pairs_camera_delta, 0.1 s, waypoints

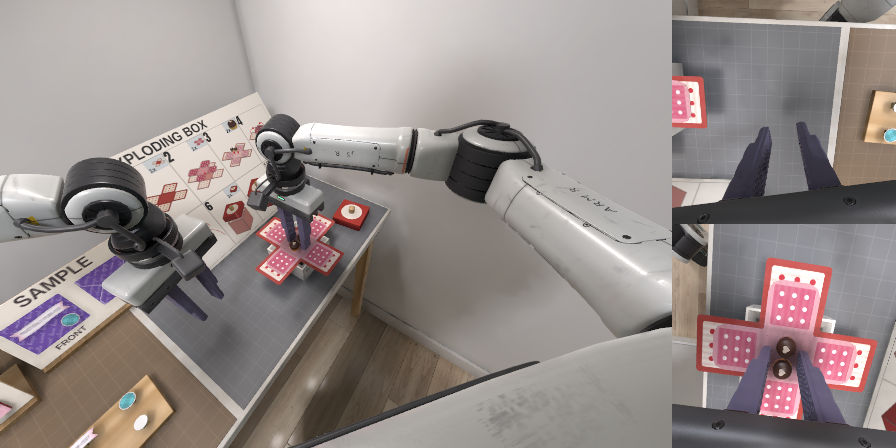R -90 37 581, 0 67 74, -84 -40 36, 33. L -234 144 442, 0 67 74, -38 69 -62, 33. Base. Head -16 48. Camera 524, 0 -67 -74

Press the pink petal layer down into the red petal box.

R: position x=+0 y=+5 z=+5 rotation rx=+0.0 ry=-0.3 rz=-0.3 | L: position x=+1 y=+0 z=+0 rotation rx=+0.0 ry=-0.2 rz=+0.1 | base forward=+0 left=+0 turn_left=+0.0 | head pan=+0.6 tilt=+0.0
